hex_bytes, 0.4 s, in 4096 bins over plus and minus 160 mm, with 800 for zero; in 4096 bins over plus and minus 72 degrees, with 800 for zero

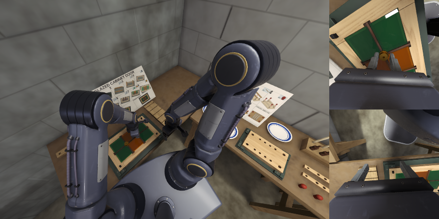R 41 634 276, 0 100 0, -72 0 -70, 91. L -193 729 310, -1 100 0, 25 1 -97, 32. Base. Camera 768, 0 81 58, 100 0 0

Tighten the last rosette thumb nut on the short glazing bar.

8027FC8018008008002B98028017FF80280726CB6E800800800
